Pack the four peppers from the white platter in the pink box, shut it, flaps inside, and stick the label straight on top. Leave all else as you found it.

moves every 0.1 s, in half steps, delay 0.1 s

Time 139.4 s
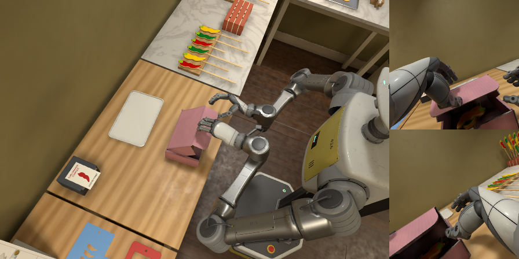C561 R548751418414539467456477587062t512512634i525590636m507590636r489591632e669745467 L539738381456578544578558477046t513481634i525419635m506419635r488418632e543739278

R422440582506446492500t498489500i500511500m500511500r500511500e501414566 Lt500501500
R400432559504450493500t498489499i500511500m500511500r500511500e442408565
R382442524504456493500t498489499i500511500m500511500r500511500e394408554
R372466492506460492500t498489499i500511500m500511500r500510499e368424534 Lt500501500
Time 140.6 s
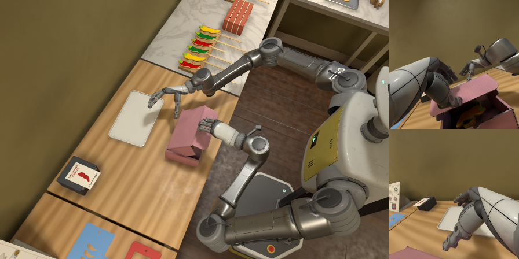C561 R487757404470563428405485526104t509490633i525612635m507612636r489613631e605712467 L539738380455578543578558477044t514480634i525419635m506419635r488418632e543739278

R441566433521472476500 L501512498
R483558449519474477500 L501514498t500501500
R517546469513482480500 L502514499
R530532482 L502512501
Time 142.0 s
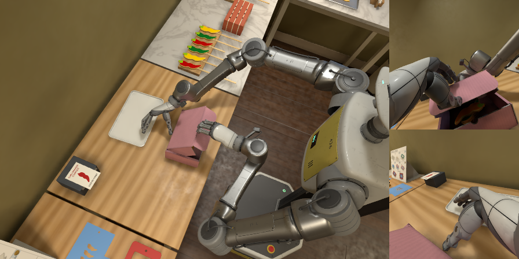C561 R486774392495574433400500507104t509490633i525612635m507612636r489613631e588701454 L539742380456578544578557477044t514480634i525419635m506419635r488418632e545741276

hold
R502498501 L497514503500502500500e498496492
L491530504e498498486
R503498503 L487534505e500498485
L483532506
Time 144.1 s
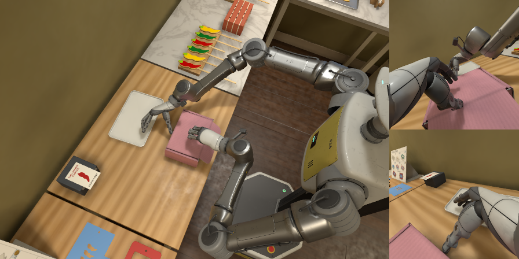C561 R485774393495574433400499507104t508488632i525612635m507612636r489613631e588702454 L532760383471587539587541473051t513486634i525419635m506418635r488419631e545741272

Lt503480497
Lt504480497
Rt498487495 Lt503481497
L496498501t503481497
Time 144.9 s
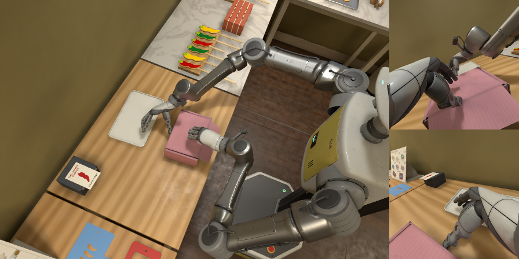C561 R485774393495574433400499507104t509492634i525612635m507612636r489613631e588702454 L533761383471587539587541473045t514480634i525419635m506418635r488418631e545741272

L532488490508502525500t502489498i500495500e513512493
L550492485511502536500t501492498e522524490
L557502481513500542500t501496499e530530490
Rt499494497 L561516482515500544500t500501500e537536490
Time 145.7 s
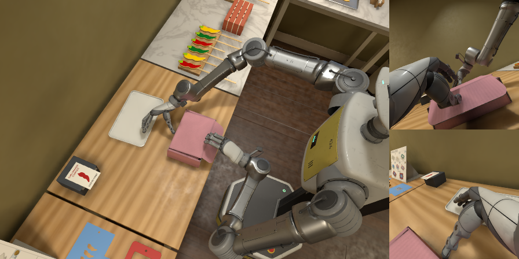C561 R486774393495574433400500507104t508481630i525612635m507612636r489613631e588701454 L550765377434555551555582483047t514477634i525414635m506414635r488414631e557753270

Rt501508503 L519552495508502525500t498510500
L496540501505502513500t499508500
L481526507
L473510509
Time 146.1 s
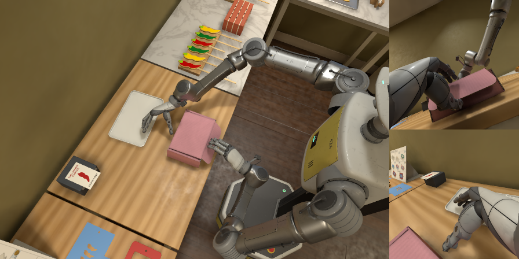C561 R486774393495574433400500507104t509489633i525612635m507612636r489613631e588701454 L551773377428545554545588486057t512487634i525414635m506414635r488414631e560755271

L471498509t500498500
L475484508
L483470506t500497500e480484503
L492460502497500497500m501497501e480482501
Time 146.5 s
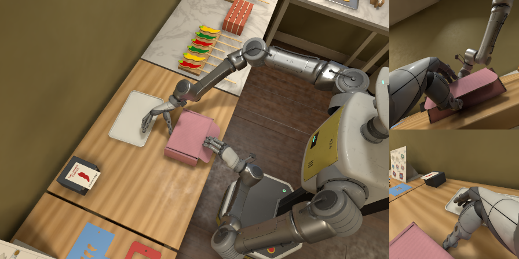C561 R486774393495574433400500507103t509493634i525612635m507612636r489613631e588701454 L546771379429545554545588486054t513486634i525414635m506417634r488414631e557753271

L496456499e483484498
Rt499495499 L496456501498500494500m500495501e485486498
L496458501498500494500m500495501e485488500
Rt499494498 L498470501
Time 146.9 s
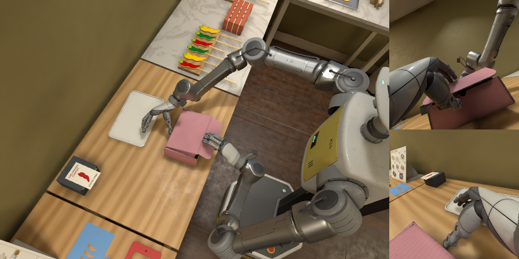C561 R486774393495574433400500507103t509493634i525612635m507612636r489613631e588701454 L545762379430548553548586484054t513485634i525414635m507414635r488413631e554750271

hold
Rt499494498 L502496499500500500500m500497501
Rt499494498
hold
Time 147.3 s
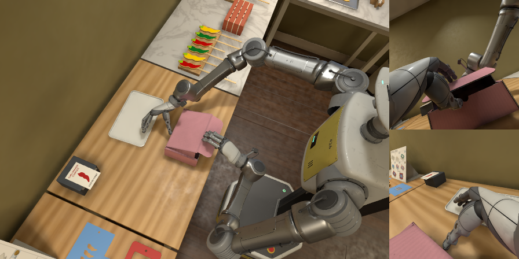C561 R486774393495574433400500507104t509491633i525612635m507612636r489613631e588701454 L545761379431549553549586484055t513485634i525414635m507413635r488413631e554750271

L498486501499502496500m499497501
Rt499494498 L494470502497506488500
L490458501496508485500r501500500
L490454501494506485500m500501500e473468492
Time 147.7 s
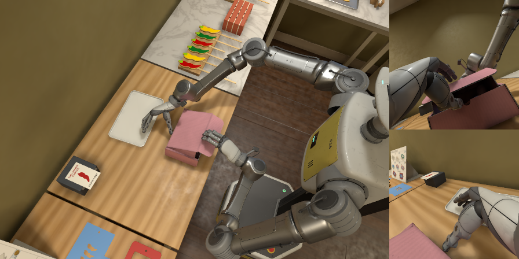C561 R486774393495574433400500507104t508487632i525612635m507612636r489613631e588701454 L544756379436554554553582481056t513485634i525414635m506411636r489413631e551747269

Rt500499499 L488454503494504483500m500503499e473470501
L487452505494502483500e477474506
Rt500501500 L487456505494500483500r499500500e479480507
Rt500502501 L487456505494500485500e478478512
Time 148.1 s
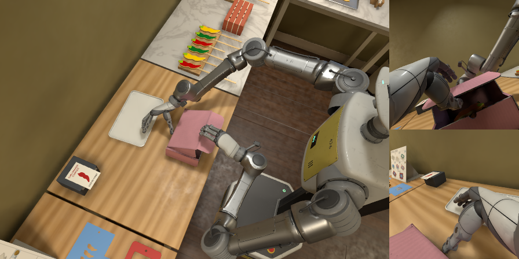C561 R486774393495574433400500507104t508487631i525612635m507612636r489613631e588701454 L541748380444564552563574476055t513485634i525414635m506414635r489413631e547742270

Rt500503502 L491470504497500490500
L496486501499500496500
hold
hold
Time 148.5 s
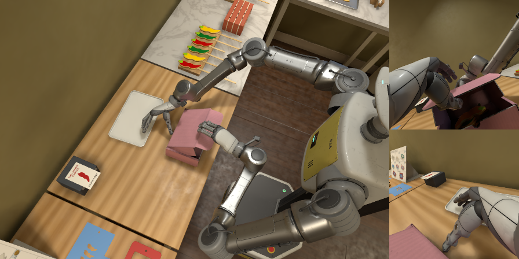C561 R486774393495574433400500507104t509489633i525612635m507612636r489613631e588701454 L540744380447568551566571475055t513485634i525414635m506414635r488413631e545740270

R504498501500502500500 L508482498500500500500
R505498505500504500500 L511468495499500498500
R506498507500504500500 L517460494499500496500
R506498507500504500500 L520464491497500495500i500502500m500502500r500502500e491492513
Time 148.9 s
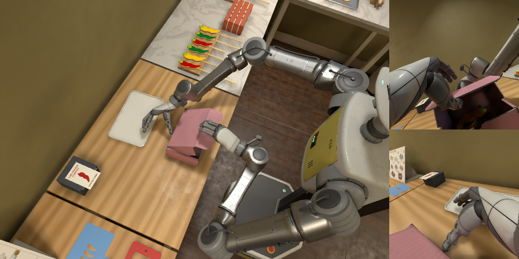C561 R486774394494574433400500509104t509490633i525612635m507612636r489613631e589701455 L541739380448569551567570475055t513485634i525414635m506414635r488413631e544740272

R506498507 L524466490496500491500i500505500m500505500r500505500e490492517
R506498507500504500500 L524466490495500487500t500499500i500501500m501500500r500505500e491494521
R506496507 L510464497494500485500t500495500i500501500m500499500r500504500e487488522
R507496504500504500500 L489466505494500485500t500494500i500501500m501500500r500501500
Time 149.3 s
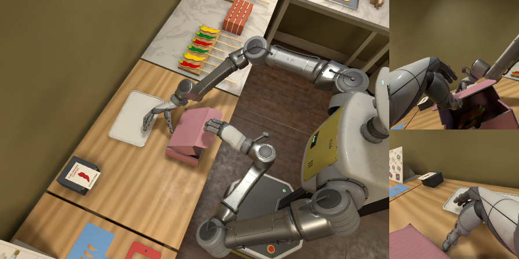C561 R487774395492574433401500512104t509490633i525612635m507612636r489613631e590701457 L545733378454575549573563472052t513484634i525416635m506415635r488418632e543738276

R506498507500504500500 L472480511495500489500t500499500m500502500
R505500505 L468494510498500492500t500498500i500502500m500504500
R505498503500502500500 L479500506t500497500i500502500m500501500
Lt500499500i500501500m500501500
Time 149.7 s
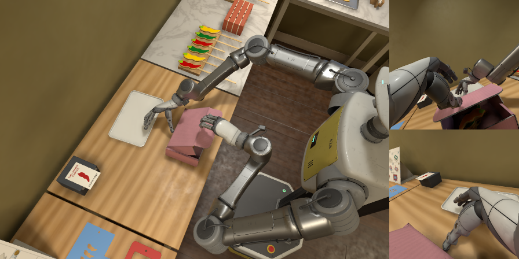C561 R488774396491574434401500514104t509490633i525612635m507612636r489613631e591701458 L540731380460579547577557471045t514480634i525419635m507418635r488418632e540735276

hold
L502498499t500501500m500501500
L500500500
L500514500
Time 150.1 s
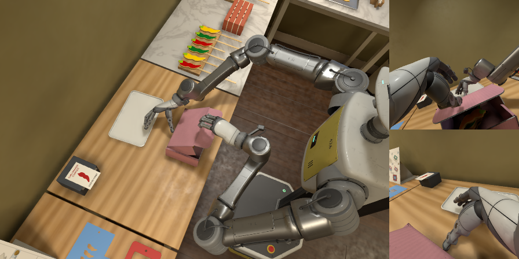C561 R488774396491574434401500514104t509491633i525612635m507612636r489613631e591701458 L539731380459578547576557471045t514480634i525419635m507419635r488418632e540735276

L502528499e505506488
L504534499e509508487
L505532497e511508487
Rt500498499 L502530499
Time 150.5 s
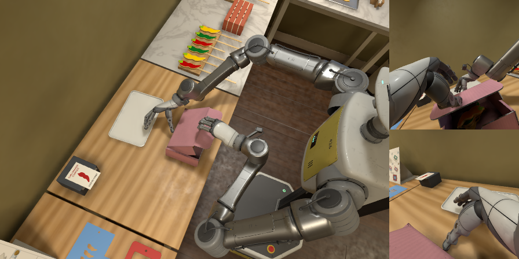C561 R488773396491574434401500514104t509491633i525612635m507612636r489613631e591701458 L539737380459578547576558471044t514479634i525419635m507419635r488418632e542737274

L498532501
L494532502
L492532502
L487530505e502500491
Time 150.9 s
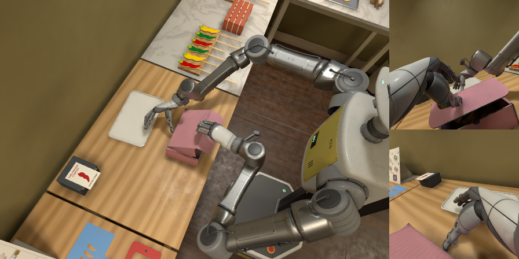C561 R488774396491574434401500514104t509490633i525612635m507612636r489613631e591701458 L538744380459578547576557471044t514480634i525419635m507419635r488418632e544740271

L483530506e500498494
Rt500496498 L479526507e498496494
Rt499495498 L477522508e499496496
L477518508e499496498
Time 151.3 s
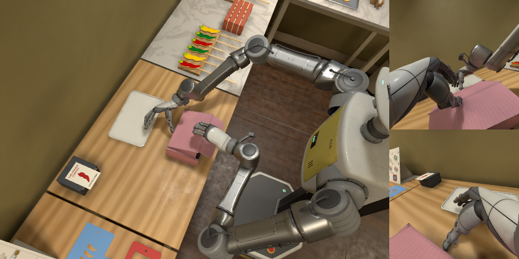C561 R488774396491574434401500514104t509490632i525612635m507612636r489613631e591701458 L534749382459578547577557471046t513481634i525419635m507419635r488418632e544739270

Rt500496498 L483512506e498496499
L488508503t501495500
Lt501491500
Lt502489500
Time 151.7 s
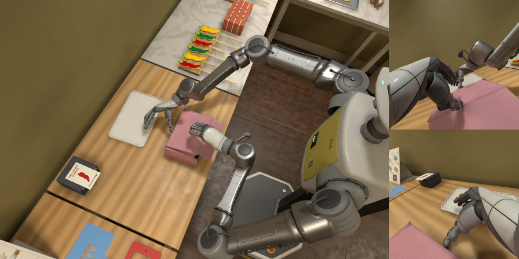C561 R487773397491574434401500514101t509495634i525612635m507612636r489613631e591701458 L532751383460579547577557471052t512488634i525419635m507419635r488418632e544739269

Lt502487499
Rt499491497 L500498500t502490499i500495500m500496500r500496500
L511492495502500506500t501494499i500492500m500492500r500492500
Rt499489497 L524484490502500508500t500500499i500489500m500489500r500489500
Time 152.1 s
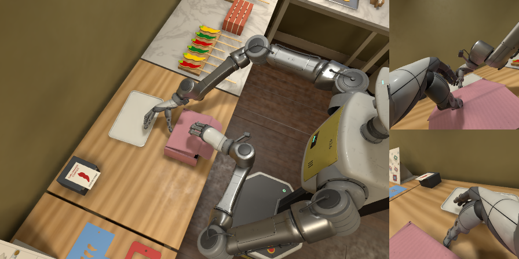C561 R487773397491574434401500514101t509495634i525612635m507612636r489613631e591701458 L533751382459579547577557471053t513484634i525415635m507415635r488415632e544739269

L537482484505500511500t499503500i500491500m500491500r500491500
L547482482505500513500t499507500i500495500e514514498
Rt500499499 L555486480506500515500t499507500e516516498
L555492482506500517500e518520499
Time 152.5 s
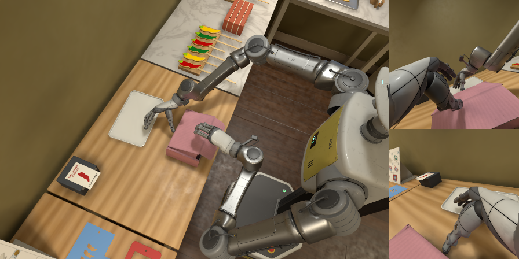C561 R488773396491574434401500514104t508486631i525612635m507612636r489613631e591701458 L541747379453573549572564473066t512489634i525407635m507406635r488406632e547742269

L553504482506500517500e524526496
Rt500501501 L547516484506500515500e525524493
Rt500503502 L536526489505500513500t500501500
L525530492503500510500
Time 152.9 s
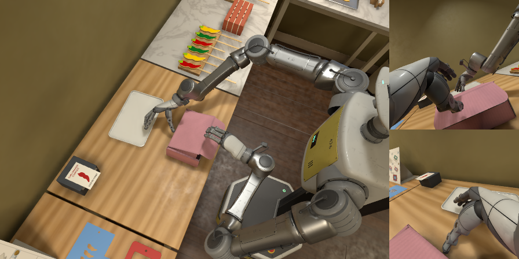C561 R488773396491574434401500514104t509488632i525612635m507612636r489613631e591701458 L550750376445565552564573476069t512491634i525407635m507406635r488406632e553748268

Rt500502501 L514520496
hold
hold
hold
hold
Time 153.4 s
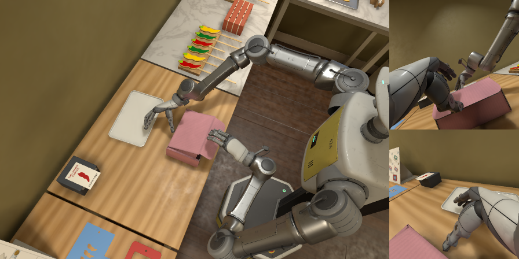C561 R488774396491574434401500514104t509490633i525612635m507612636r489613631e591701458 L551753375444564552563574476069t512492634i525407635m507406635r488406632e554749267

hold
L501498498
hold
L501498498
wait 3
L506504498503502503500t500503500i500497500m500497500r500497500
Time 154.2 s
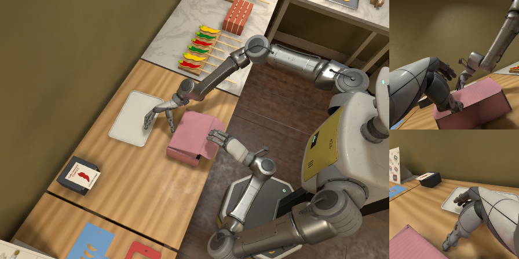C561 R488774396491574434401500514104t509490633i525612635m507612636r489613631e591701458 L551752375444564552563574476069t512492634i525407635m507406635r488406632e554749267

R504498499 L510510497503504505500t499506500i500493500m500494500r500493500
L510512497504504507500t499506500m500494500
R505498497 L506512498502502508500
L500508500502500506500
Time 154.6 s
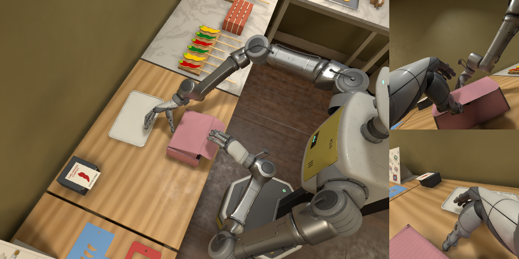C561 R488774396491574434401500514104t509490633i525612635m507612636r489613631e592701458 L552755375442560555559578476081t511498634i525400635m507400635r488399632e555749265

R504498499 L497504503501500504500
L491500504
L485498506e486488504
L483498506e485486504
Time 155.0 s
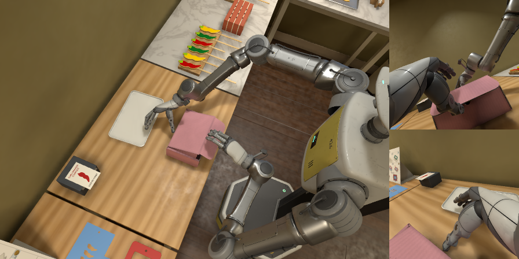C561 R488774396491574434401500514104t509490633i525612635m507612636r489613631e592701459 L550755376441559555557579477082t511498634i525400635m507400635r488399632e554748265

L482498509e485488506
L478498510e486490504
L474496511e486488504
Rt500499500 L470494512e485484504
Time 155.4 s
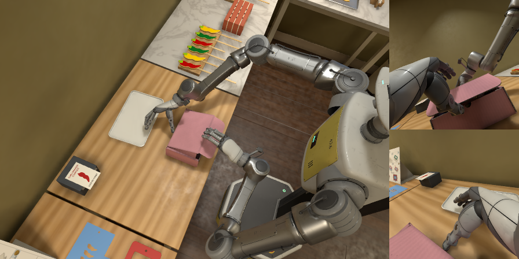C561 R488774396491574434401500514104t509491633i525612635m507612636r489613631e592701459 L545755378441559555557579477083t511499634i525400635m507400635r488399632e551746266

L466494513e483482505
L462496514e481482505
Rt500498500 L458496515e481480505
L457494517499500498500e481480507
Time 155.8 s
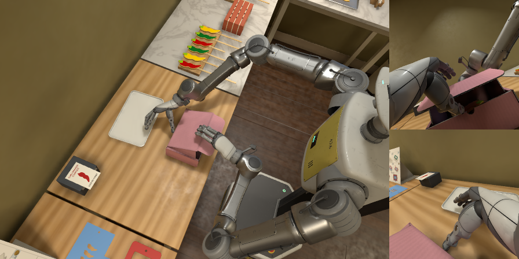C561 R488774396491574434401500514104t509491633i525612635m507612636r489613631e592701459 L537754381441559555557579477082t511499634i525400635m507400635r488399632e548743267

L461496516498500494500e483480506
L478496510
L490496503499500498500
Rt499496499 L500500500
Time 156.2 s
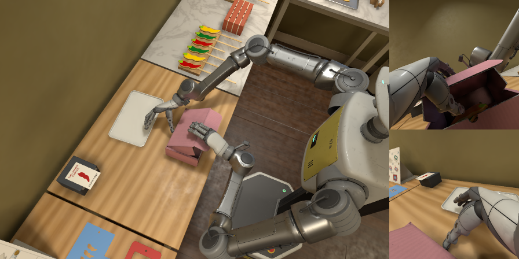C561 R488774396491574434401500514104t509492634i525612635m507612636r489613631e592701459 L532754383443561554560577476082t511499634i525400635m507400635r488399632e546740268

hold
Rt499495499 L504498499t500501500i500499500m500499500r500499500
Rt499495498 L519488493t499504500i500495500m500495500r500495500
Rt499495498 L535476485t499509500i500492500m500492500r500492500
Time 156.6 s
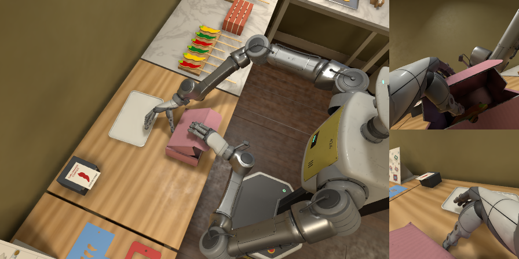C561 R488774396491574434401500514104t509490633i525612635m507612636r489613631e592701458 L533753383443561554560577476086t510500634i525398636m507398635r488398632e546741267

L547466482498500494500t498512499i500490500m500490500r500490500e502506501
L549460481495498487500t499508499i500493499m500492500r500492500e498502509
L540458487491498482500t500503500
Rt500499500 L529460492490500476500
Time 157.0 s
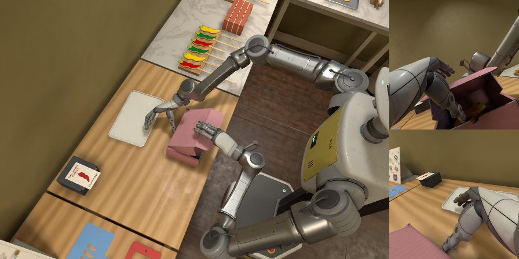C561 R488773396491574434401500514104t508488632i525612635m507612636r489613631e592701459 L542746379448567552566571474104t509511633i525388635m507388635r488387632e547742269

L512470497488500468500
L500476500487500464500e481482522
Rt500499500 L493482504484500463500e475476523
Rt500501500 L489486507484500463500e475474523
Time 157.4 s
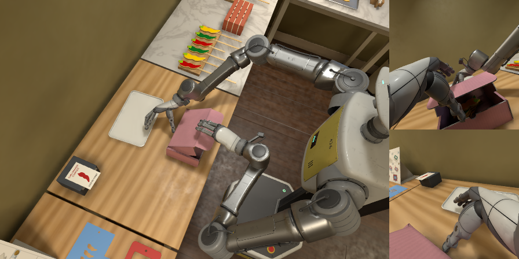C561 R488774396491574434401500514104t509488632i525612635m507612636r489613631e592701459 L543742379466583545580550468104t509511633i525388635m507387635r488386632e543739273

L487494507484500463500e478476518
L485500506484500463500e479476514
L483504505485500465500e482476511
Rt500501501 L485502504488500468500e486478510
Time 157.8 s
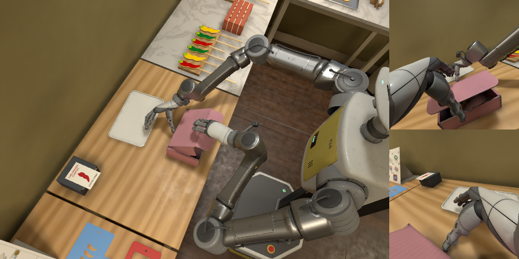C561 R488774396491574434401500514104t509489632i525612635m507612636r489613631e592701459 L541743380490593535590523464104t509510633i525388635m507387635r488386632e539734276

L492500502493498481500e491486506
hold
L502498499500500500500
hold
hold
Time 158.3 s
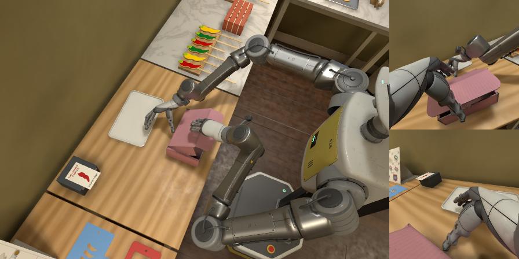C561 R488774396491574434401500514104t509490633i525612635m507612636r489613631e592701459 L540743381498595532592514464104t509510633i525388635m507387635r488386632e538733277

L496500501
L491500504
L487502505
L487504505
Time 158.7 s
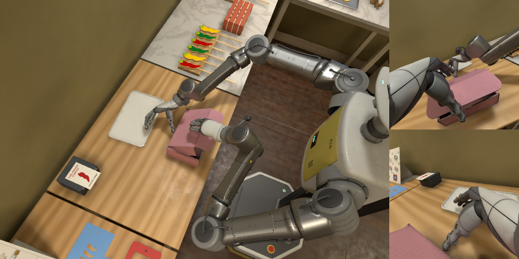C561 R488774396491574434401500514104t509490633i525612635m507612636r489613631e592701459 L538743381498595532592514463104t509510633i525388635m507387635r488386632e538732277

L489512505
L493520504
L492524502501500502500t500497501
L490526503501500504500
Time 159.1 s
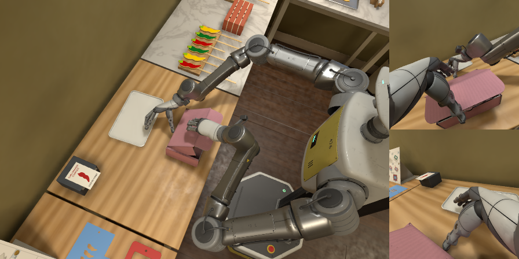C561 R488773396491574434401500514104t509491633i525612635m507612636r489613631e592701459 L536746382498595532592514463104t508513632i525388635m507387635r488386632e539734276

Rt500498500 L488528503502500508500t501495502
L487528505504500509500
L485524506504500509500t501494502
Rt499496499 L483522506504500509500
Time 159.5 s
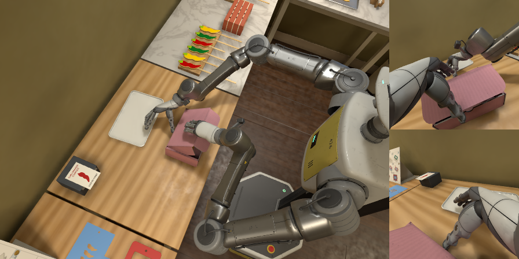C561 R488773396491574434401500514104t509492634i525612635m507612636r489613631e592701459 L533752383494594534591519464104t508512632i525388635m507387635r488386632e541736274

L489514505
Rt499495499 Lt501495501
Rt499494498 Lt501494501
hold
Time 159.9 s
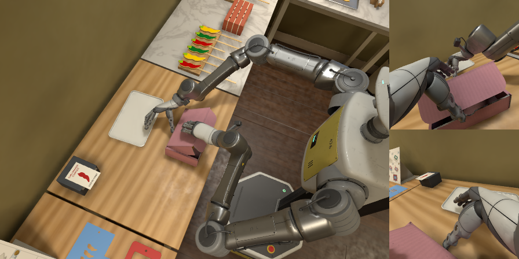C561 R488773396491574434401500514103t509493634i525612635m507612636r489613631e592701459 L531754384491593535591522464104t509511632i525388635m507387635r488386632e542737273

Rt499493498 L500498500501500502500t501495502
L494504502502500506500e497496497
Rt499492498 L487512505504500507500t501492503i500502501m500502500r500503500
Rt499492497 L481516507505500511500
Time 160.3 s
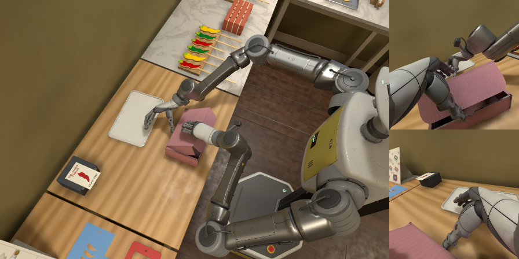C561 R488773396491574434401500514104t509492634i525612635m507612636r489613631e592701459 L530755384489593535590524464104t509511633i525388635m507387635r488386632e542737273

Rt499492497 L481512505505500513500t501496501i500504501r500501500
Rt499492497 L483508505505500513500t500501500m500503500r500503500
L486506504504500509500t500497501m500501500r500505500
L492504502t500491502i500503501m500502500
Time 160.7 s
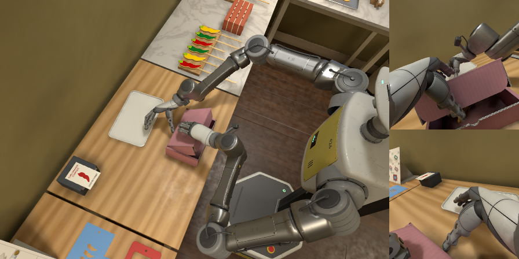C561 R488774396491574434401500514104t509489633i525612635m507612636r489613631e592701459 L526758386482591538588532465104t509511633i525392636m507391635r488390632e544739272

L498502501t500491502i500502501m499500500
R504498499500500500500t499495498 L502502499t500492502m500501500
L505502497499500498500t499496501
L505502497499500496500t499495501i500501500
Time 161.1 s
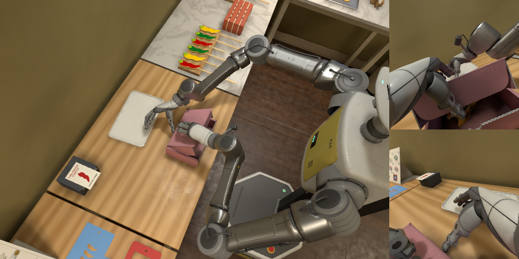C561 R488774396491574434401500514104t509488632i525612635m507612636r489613631e592701459 L525759386481590539588533465097t509506634i525394637m506391635r488394632e544740271

Rt499496499 L505502497499500496500t499497501i499500500
L507502496t499496501
Rt500497499 L509502496t499498500m500499500
L509502496501500502500t499496501i500501500m500500501
